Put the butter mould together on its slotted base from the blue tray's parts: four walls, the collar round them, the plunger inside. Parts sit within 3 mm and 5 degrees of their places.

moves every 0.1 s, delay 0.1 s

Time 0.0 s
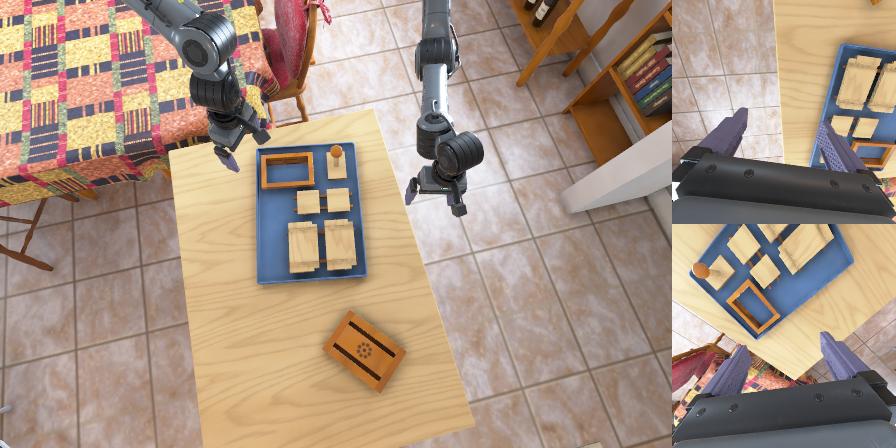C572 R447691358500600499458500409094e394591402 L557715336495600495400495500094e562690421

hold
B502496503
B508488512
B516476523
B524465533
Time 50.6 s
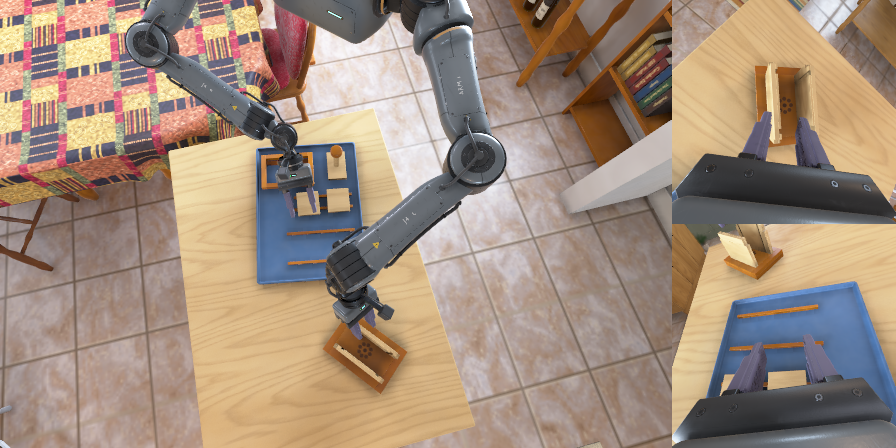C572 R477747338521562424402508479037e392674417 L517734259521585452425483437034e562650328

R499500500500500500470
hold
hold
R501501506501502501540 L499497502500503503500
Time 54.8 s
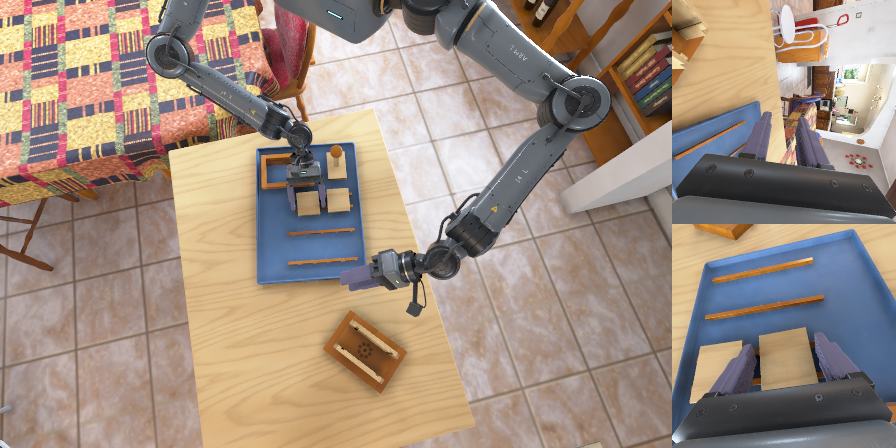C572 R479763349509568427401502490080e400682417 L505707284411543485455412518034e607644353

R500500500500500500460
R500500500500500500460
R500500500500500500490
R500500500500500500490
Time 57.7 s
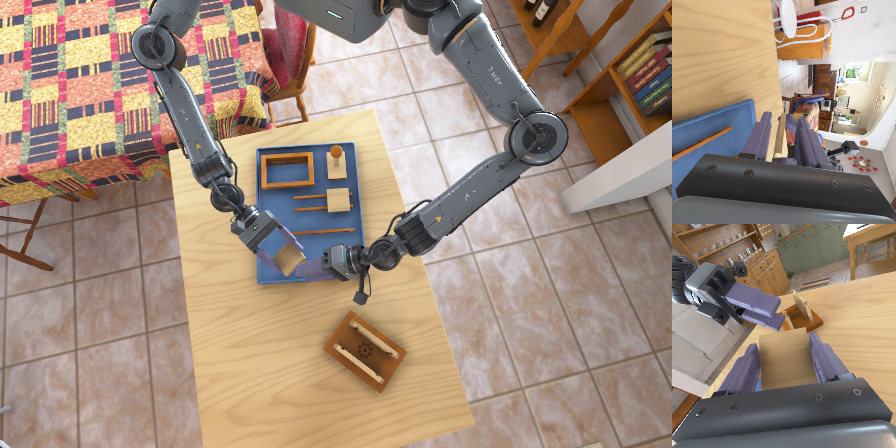C572 R472727300569529434428524435066e400669409 L479722291411543485455413518034e593654342

L483510505
L481510506499500501500
L486507504
R500500500 L493504502
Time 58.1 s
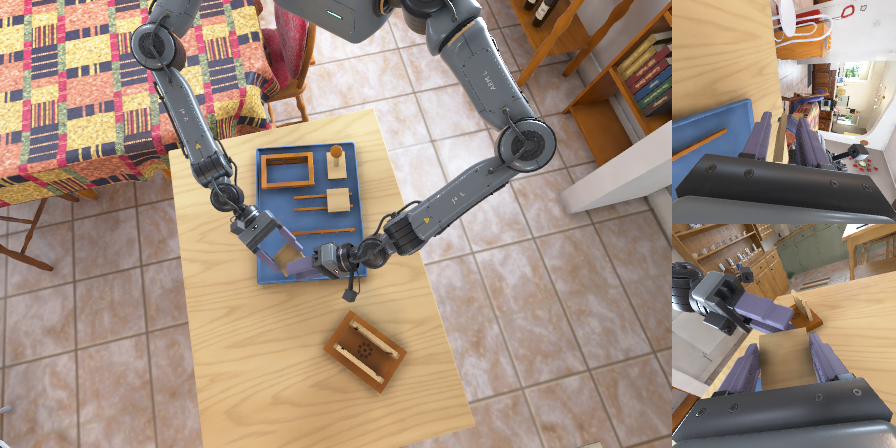C572 R471727300569529434428524435066e400669409 L472726293411542485456412518034e589657340

hold
hold
L501500500500500500466
L500500500
hold
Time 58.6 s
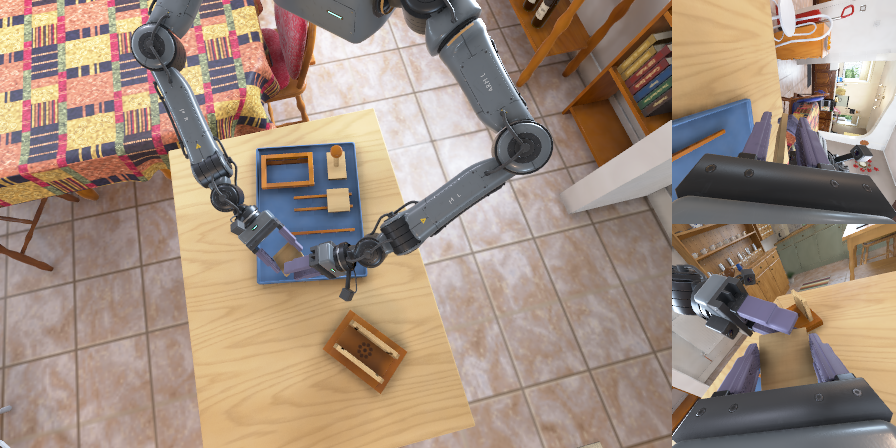C572 R471727300569529434428524435066e400669409 L471726293411542485456412518029e589658340

hold
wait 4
R500500500500500500514
hold
hold
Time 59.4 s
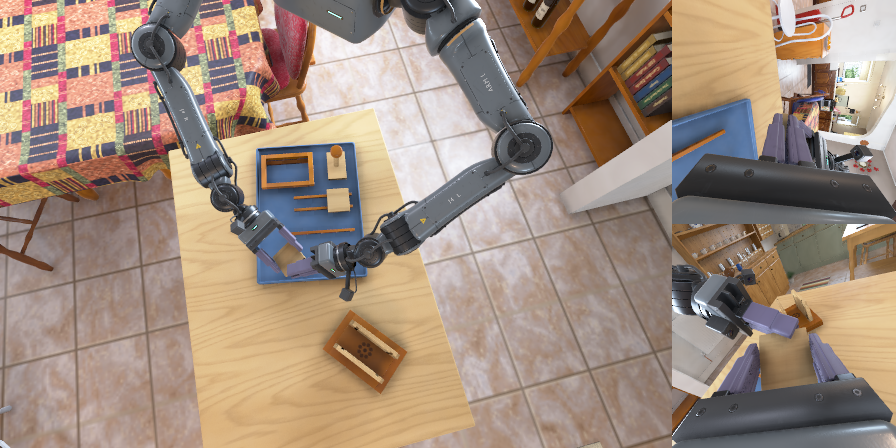C572 R471727300569529434428524435066e400669409 L471726293411542485456412518007e588658340

hold
hold
hold
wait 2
R493495505
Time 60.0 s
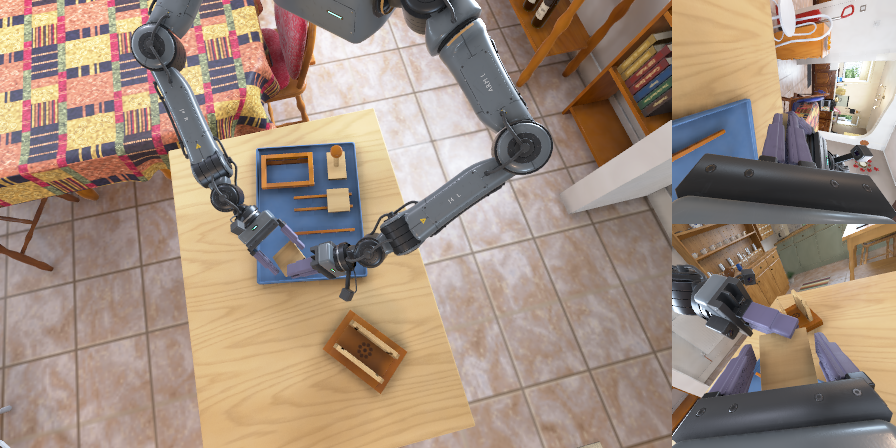C572 R471727300569529434428524435080e400669409 L471726293411542485456412518007e588658340

R487490512 L501500499
R483488519502501502500 L505499494497500498500
R488491525504502503500 L511498487494500496500
R502501528506505505500 L517497479492499494500
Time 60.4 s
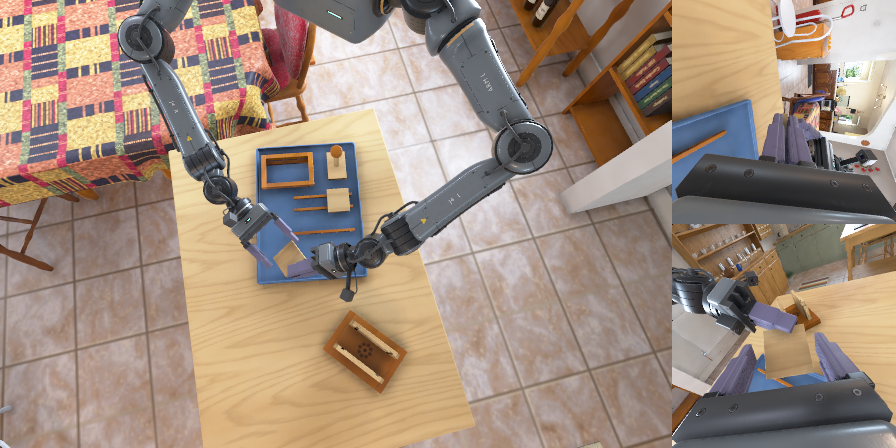C572 R466723306568532434427524436080e389664415 L473726291411544484454414521007e589656340

R517513530509509507500 L521496474489499492500
R525518530510510509500e500493497 L525495471488499491500
R525519529510510509500e506493492 L526495469488499491500
R525519528511510509500e510497490 L525494468487498491500
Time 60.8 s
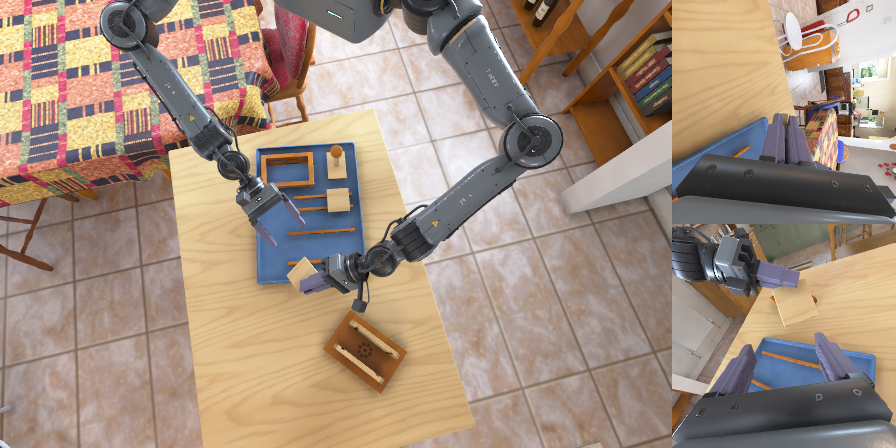C572 R473728320554547431417522450080e387660415 L483724279417550475444425534007e592652341

R525520529511510509500 L526494469487498491500
R525519529511509509500 L526495469487499491500
R525519530511510509500 L525494469487499491500
R525519529511510510500 L526494469487498491500
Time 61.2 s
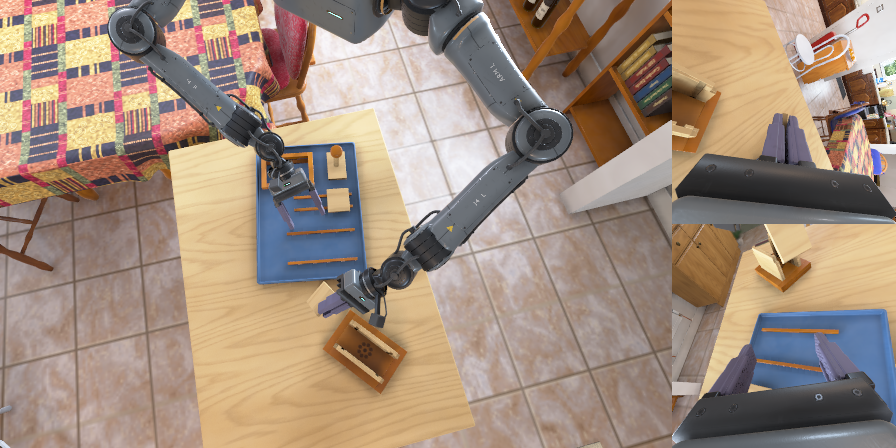C572 R484737333537565433408517466080e395663410 L494722266425555463434441546007e593650341

R525519530511510509500 L526494469487498491500e500493498
R524518529510510509500 L524495470488499491500
R522517528510509509500 L522496473489499492500
R520514524509508508500 L518505479491499494500
